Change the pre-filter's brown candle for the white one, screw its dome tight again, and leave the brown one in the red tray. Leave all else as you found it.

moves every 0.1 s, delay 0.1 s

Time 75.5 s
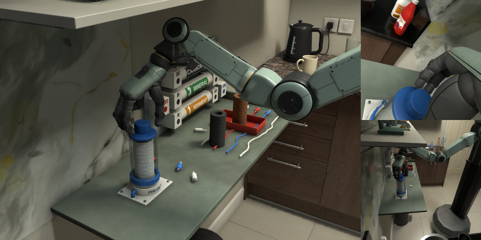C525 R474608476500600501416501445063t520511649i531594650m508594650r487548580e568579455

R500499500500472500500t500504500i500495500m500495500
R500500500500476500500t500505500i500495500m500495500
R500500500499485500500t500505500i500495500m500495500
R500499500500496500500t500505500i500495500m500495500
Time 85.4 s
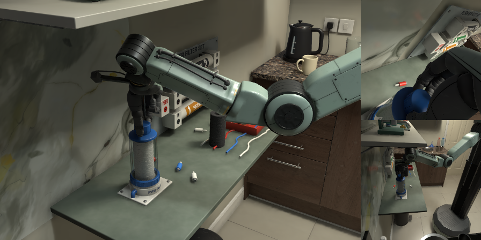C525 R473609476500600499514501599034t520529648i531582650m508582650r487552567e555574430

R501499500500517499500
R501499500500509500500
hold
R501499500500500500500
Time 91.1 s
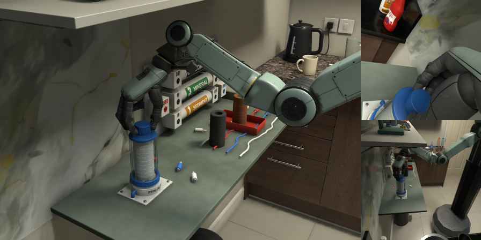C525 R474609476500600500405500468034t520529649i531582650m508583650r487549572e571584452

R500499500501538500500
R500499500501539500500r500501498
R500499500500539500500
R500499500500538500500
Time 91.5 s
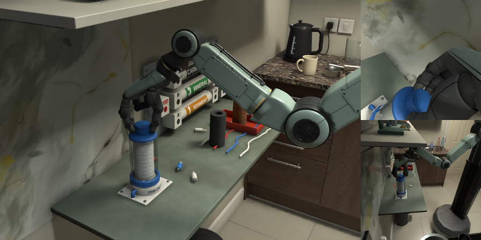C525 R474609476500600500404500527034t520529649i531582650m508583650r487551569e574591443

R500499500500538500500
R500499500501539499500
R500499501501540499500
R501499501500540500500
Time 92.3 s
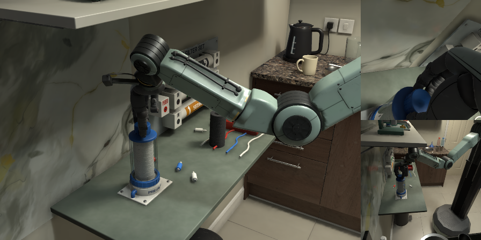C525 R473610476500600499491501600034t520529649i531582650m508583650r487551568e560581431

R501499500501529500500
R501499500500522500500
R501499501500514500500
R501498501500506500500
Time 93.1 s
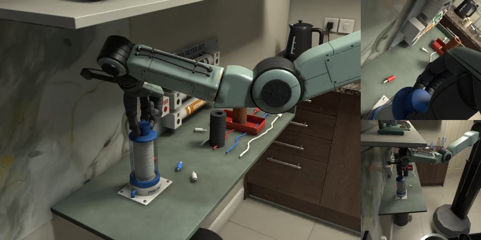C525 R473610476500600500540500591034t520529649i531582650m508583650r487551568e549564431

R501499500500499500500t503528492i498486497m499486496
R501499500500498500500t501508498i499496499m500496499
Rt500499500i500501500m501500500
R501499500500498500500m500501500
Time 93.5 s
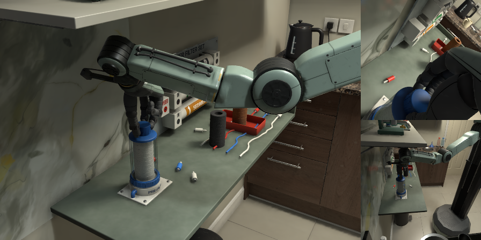C525 R473609476500600500539500592036t521528649i531583650m508583650r487551568e549564431

R501499500500496500500t499500500i500501500
R500499500500493500500m500501500
R500500500499485500500t499498500i500503500m500503500
R501500500499477500500t499494500i500506500m500507500r500499504
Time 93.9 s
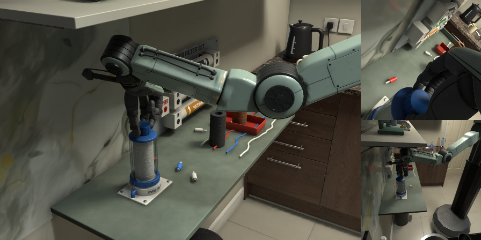C525 R473609476500600500531500595040t520526649i531585650m508585650r487551568e550566431

R501500500500470500500i500506500r500499506
R500500500500466501500t500497500i500503500m500503500r500499506
R500501500500464501500r500499506
R500500500500461500500t500501500r500499505
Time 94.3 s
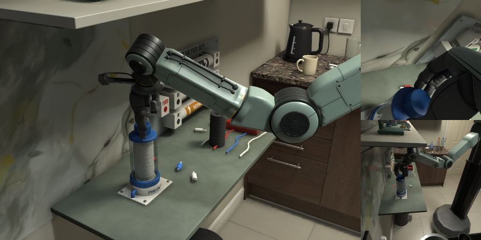C525 R473609476500600499484501599051t520521649i531591650m508591650r487550575e560580431

R500500500500460500500r500499504
R501500501500461500500
R501501500500461500500
R500501500499461501500
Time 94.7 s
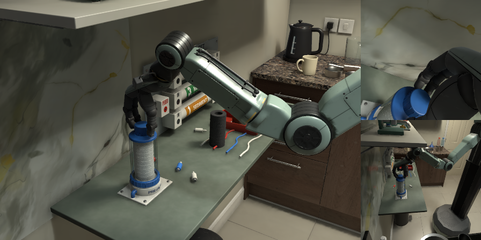C525 R474609476501600501431500572050t520521649i531591650m508591650r487548580e570590435

R499500500499461501500
R500500501499461500500
R500501501499461500500
R500501500499461500500
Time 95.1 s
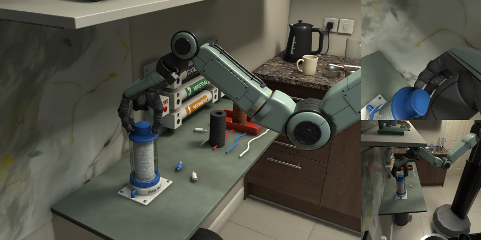C525 R474609476501600501402500520050t520521649i531591650m508591650r487548580e574591442

R500500500499461500500
R500499500498461499500
R500500500498462499500
R500500500499464500500
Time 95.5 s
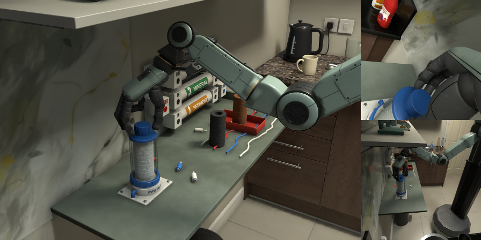C525 R474609476500600501408501461050t520521649i531591650m508591650r487548580e571584452

R500500500499468500500
R500499500499476500500
R500499500499484500500
R500499500500492499500
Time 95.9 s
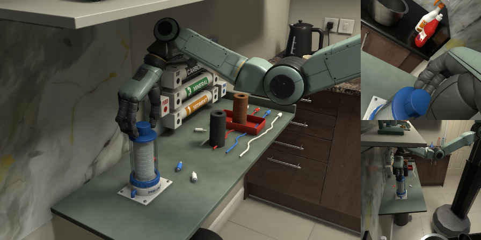C525 R474609476500600500433500426050t520521649i531591650m508591650r487548580e564571459

R500499500
R501500499500500500500
hold
hold
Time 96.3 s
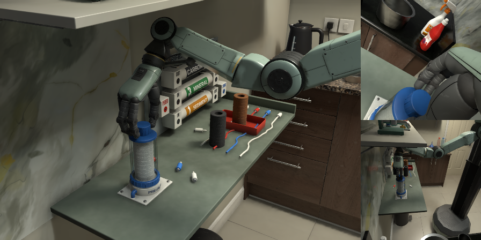C525 R474609476500600500436500423050t520521649i531591650m508591650r487548580e562568460

Rt500502500i500498500m500498500
R499500501500501500500t500506500i500494500m500494500
hold
R500499500500501500500t500505500i500494500m500494500
R500499500500502500500t500505500i500494500m500494500
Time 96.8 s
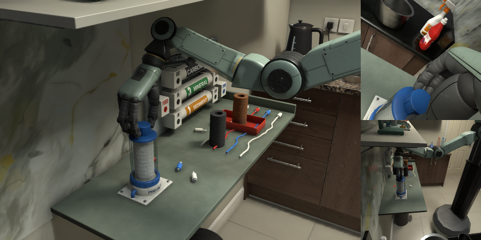C525 R473609476500600500435500424040t520526649i531585650m508586650r487548580e562568460

R500500500500502500500t500501500i500498500m500499500
R501500500500503500500t501515496i499493498m500493497r500500498
R501500500500505500500t503530491i498486496m500487494r500500496
R500500500500512500500t505539486i497481494m499481492
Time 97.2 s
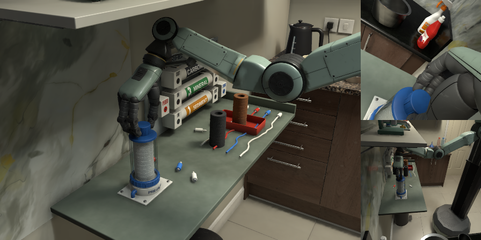C525 R474609476500600500432500427036t519528649i531583650m508584650r487548578e563569460

R500499499500520500500r500500496
R500499499500529500500t504539486i497480494m499480493r500500497
R500499499500535500500r500500497
R500499500501538500500m500481493r500501497
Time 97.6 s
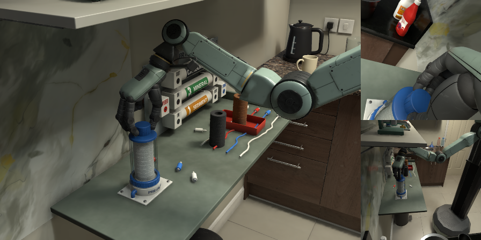C525 R474609476501600500411500455034t519529649i531583650m507583650r487548573e568579456

R500499500501538500500
R500499500500538500500r500501497
R500499500500539500500
R500499500501536500500t505538486r500501497
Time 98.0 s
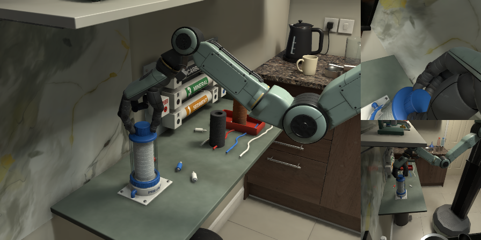C525 R474610476501600499401501512034t519529649i531582650m508583650r487550570e574590446

R500499500501531500500
R500499500500526500500
R500498500500522500500r500501499
R500498501501520500500
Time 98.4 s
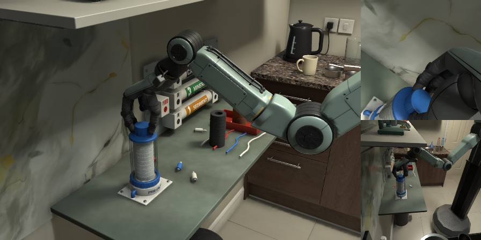C525 R473610476500600499416500554034t517529648i531582650m508583650r487551568e574592439

R501498501501520500500
R501498501500520500500t509539486m499480492
R501498501500520499500
R501498501500516499500
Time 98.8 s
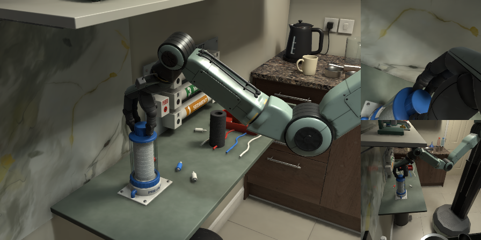C525 R473610476500600499436500577034t514530648i532581650m508584650r487551567e571591435

R502498502500511500500t514539486
R503498502500509500500
R503498502500508499500t518539486m498478491
R501499501500499500500
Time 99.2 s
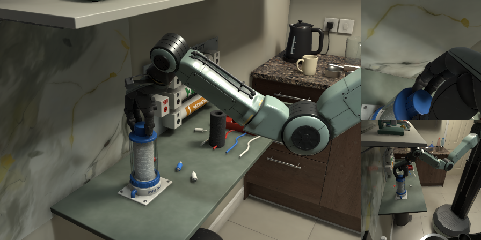C525 R473610475499600500448500585033t510530648i532580650m509585650r487551567e569589433

Rt521539486
R502499501
hold
Rt521540485i496482494
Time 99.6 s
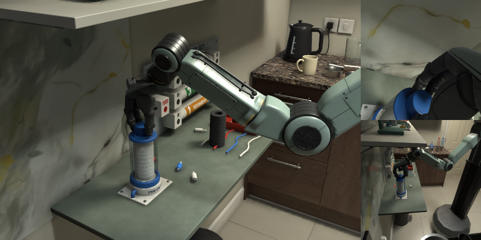C525 R473610475499600500445500583033t512530648i532580650m507584650r487551567e569590433

Rt517532491i497486496m500483494
R502499501500498500500t507513498i499494499m500493498
R501499501500493500500t499500500i499500500m499500500
R501499501500490500500t499500500i499500500m499500500
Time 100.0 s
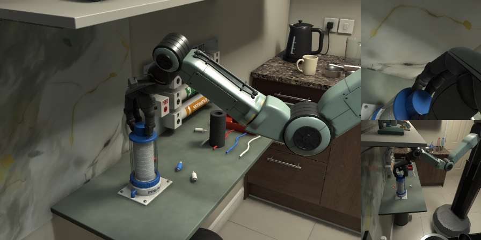C525 R473610476499600500442500581035t512529648i533581650m508584650r487551567e569590434

R501499500500490500500t499500500i500501500m500501500
R501494500500493500500
R501488500500496500500t500499499i500502499m500503499
R503484499499499501500t502494499i499506499m500506499r500499503
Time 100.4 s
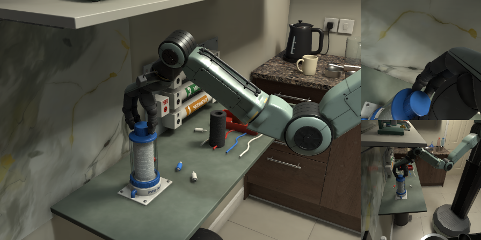C525 R473608476499600500432500573038t511527649i533583650m507585650r487551567e571591435

R506483497498502503500t505491500i499510500m500509500r500497507
R513486496497506507500t506491500i499511500m501510500r500498509
R519492495495511511500t505492500i499510500m501510500r500499507
R524494493494515513500t503492500i499510500m500510500r500500505
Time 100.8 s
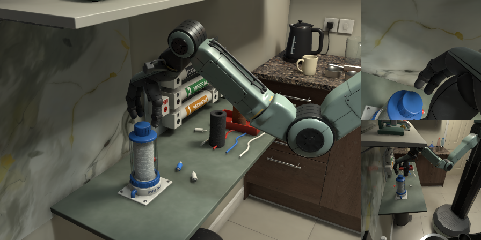C525 R477601475491600496437497577059t517517648i531594650m508597650r487549575e572592435

R527494492493517514500t501491500i500510500m500510500r500500503
R527494491493517515500t501490500i500510500m500511500r500500502
R527494490493518516500t500491500i500508500m500509500
R527495490493518515500m500504500
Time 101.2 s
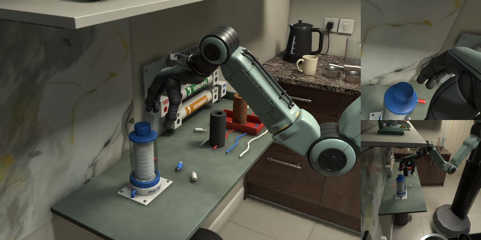C525 R487598471466594492460494591084t519506648i531607650m508610650r487549579e584602432

R527495491493517515500
R526495491493517515500m500498500
R524496491494516513500
R518497493495512510500t501500501
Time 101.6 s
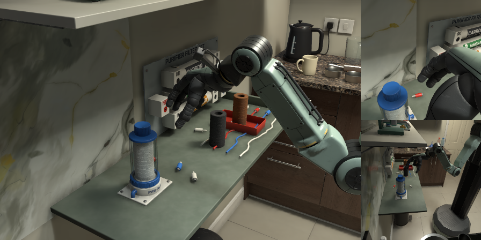C525 R498595467443582495487497599090t519502648i531610650m508612650r487549579e597610426

R512498495496508507500
R506500498498504503500
hold
R499500500500500500500
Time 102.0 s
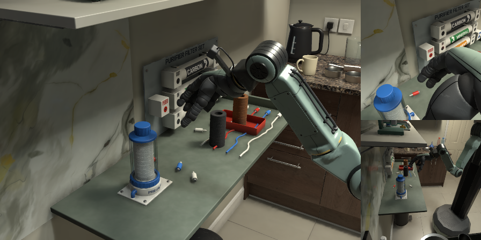C525 R503594466436577497497501600090t520502649i531610650m508611650r487549579e604613423

hold
hold
hold
hold
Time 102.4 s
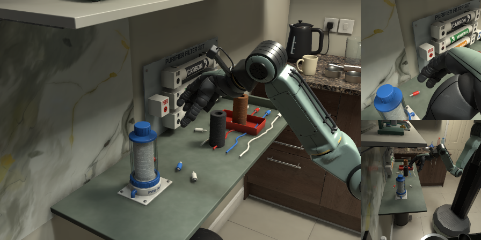C525 R503594465436577498498501600090t520502649i531610650m508611650r487549579e604613423

hold
hold
hold
hold
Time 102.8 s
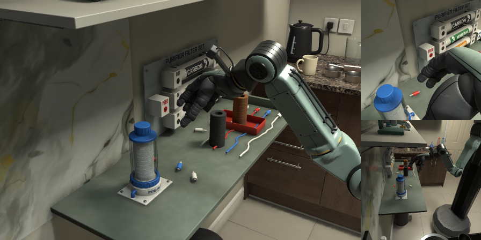C525 R503594466436577497497501600090t520502649i531610650m508611650r487549579e604613423

done
